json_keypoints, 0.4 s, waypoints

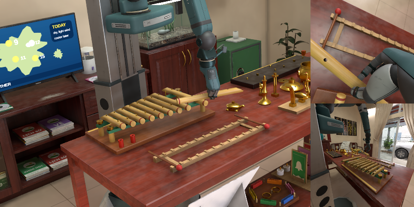R 494 -82 926, -47 37 -80, 63 -50 -60, 8, tips 15 31 124, 16 63 125, 7 45 63. Base. Camera 1426 -1499 1551, -61 70 -36, 77 63 -10
{"arm": {"points": [550.0, -126.6, 1021.6, 485.1, -74.8, 933.9, 502.6, -88.7, 917.2], "thumb": [15.4, 30.8, 124.0], "index": [16.1, 62.9, 125.2], "middle": [6.9, 44.5, 62.7]}, "base": [0.0, 0.0, 0.000]}

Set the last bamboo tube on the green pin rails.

{"arm": {"points": [516.4, -90.1, 1021.5, 438.2, -73.4, 931.4, 453.9, -76.7, 919.4], "thumb": [17.0, 46.5, 119.0], "index": [17.9, 46.2, 119.0], "middle": [6.9, 44.6, 62.7]}}
